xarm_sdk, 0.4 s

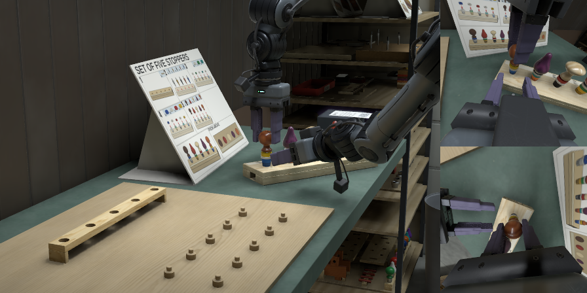R 545 -19 100, -1 0 -100, 94 -33 -1, 36. L 499 20 64, 69 -62 -36, -67 -75 0, 43. Base. Camera 370 1478 439, 18 -96 -23, -98 -18 -1
right.set_servo_cartesian([545.4, -19.1, 99.8, -179.4, 0.2, 70.7])
right.set_gripper_position(326)
left.set_servo_cartesian([499.3, 19.7, 64.3, 179.8, -68.9, -41.6])
left.set_gripper_position(389)
base.move(0.0, 0.0, 0.0)

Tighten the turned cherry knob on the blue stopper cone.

right.set_servo_cartesian([545.4, -19.8, 96.7, -179.7, 0.0, 19.7])
right.set_gripper_position(235)
left.set_servo_cartesian([499.2, 19.8, 64.3, 179.8, -69.0, -41.7])
base.move(0.0, 0.2, 0.0)
